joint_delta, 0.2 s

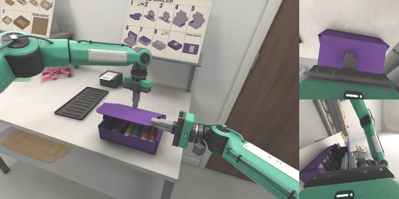R joints 84 59 -95 108 4 43 -6, 546 -112 177, -2 100 1, 12 0 99, 2. L joints 107 5 -113 56 126 -92 46, 678 12 126, -23 -1 -97, 1 -100 0, 0. Torso joints 478. Base. Camera 172 -194 521, 80 23 -55, 31 -95 7

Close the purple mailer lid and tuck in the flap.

R432500556499458496313498 L497504500512500505505500 B500500500
